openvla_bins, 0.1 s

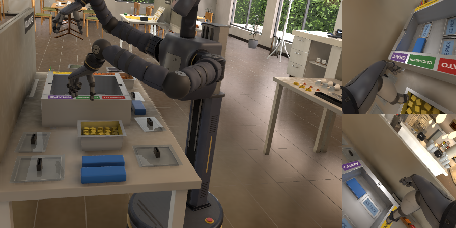R -477 -390 1624, -9 94 34, -84 11 -53, 96, tips 15 -12 123, 21 106 124, 4 106 125, -13 107 122, -28 104 102. L -345 -72 1362, -5 94 33, 91 18 -38, 66, tips 15 -6 124, 24 -87 126, 6 -87 126, -10 -40 66, -21 -40 59. Base. Camera 576, 9 -94 -34

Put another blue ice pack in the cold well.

128 128 128 128 128 128 255 128 128 128 128 128 128 128 128 128 128 128 128 128 128 128 139 140 110 127 145 132 177 128 128 128 128 128 128 128 128 128 128 128 128 128 128 128 128 128 128
